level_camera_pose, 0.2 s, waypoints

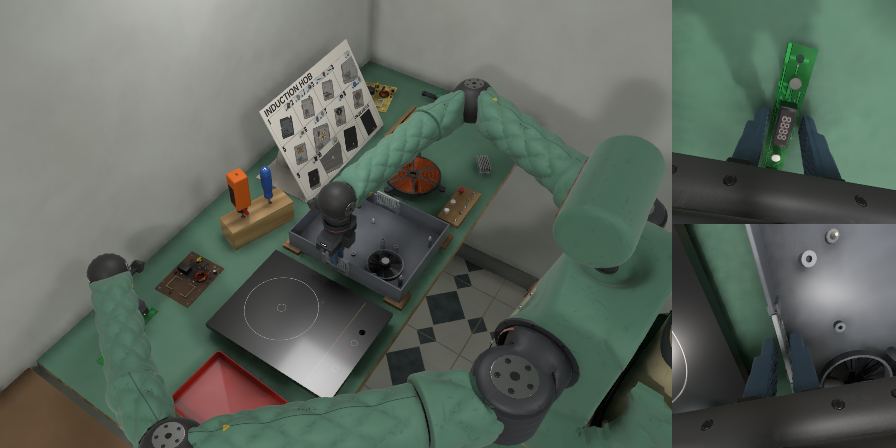R 7 1230 975, 0 100 0, 56 0 83, 14. L -481 1273 798, 1 100 0, 85 0 -53, 32. Base. Camera 1289, 0 75 66, 100 0 0
R502807494500600500556500583014 L380818449501600500585500447032 B500500500

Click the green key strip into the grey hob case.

R502808494500600500556500583014 L380818449500600500584500446003
